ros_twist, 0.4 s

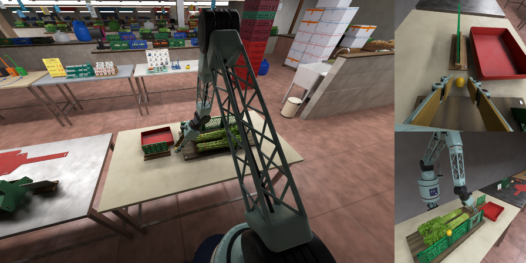R 747 171 13, 6 56 -82, 99 -10 0, 48. Camera 60 189 797, 71 -19 -68, -25 -97 0

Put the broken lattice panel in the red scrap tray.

twist: {linear: {x: 0.012, y: -0.011, z: 0.166}, angular: {x: 0.00, y: 0.00, z: 0.02}}
gripper: {position: 0.044}
